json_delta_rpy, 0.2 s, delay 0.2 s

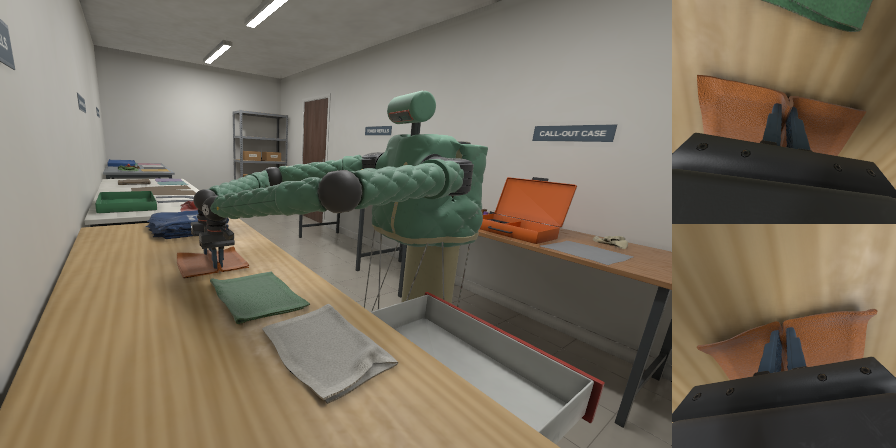R 879 -255 827, 0 0 -100, -100 -7 0, 9. L 868 -90 827, 0 0 -100, 100 8 0, 9. Base. Camera 1042 1045 1264, -49 -84 -24, -87 49 6

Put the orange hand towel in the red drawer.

{"right": {"position": {"x": -2.6, "y": 2.0, "z": 32.5}, "rotation": {"roll": 0.1, "pitch": -0.1, "yaw": 0.5}, "grip": 0.04}, "left": {"position": {"x": -2.8, "y": 1.7, "z": 32.7}, "grip": 0.04}}
